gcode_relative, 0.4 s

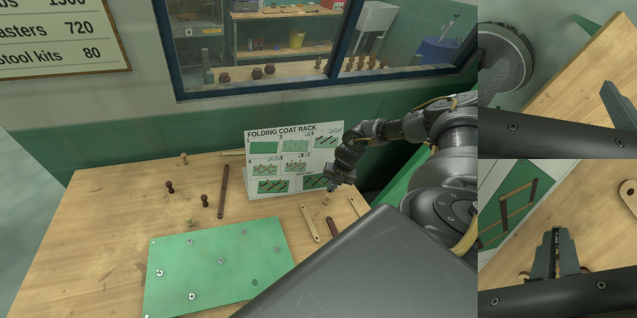R 345 -634 63, 0 0 -100, -81 -58 0, 6. L 331 449 163, 0 0 -100, 99 13 0, 110. Base. Camera 119 -43 768, 59 -36 -72, -52 -85 0

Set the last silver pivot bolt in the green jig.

T1 G91 G1 X-12.3 Y51.8 Z50.5 A0.0 B-0.2 C2.8 S0.1
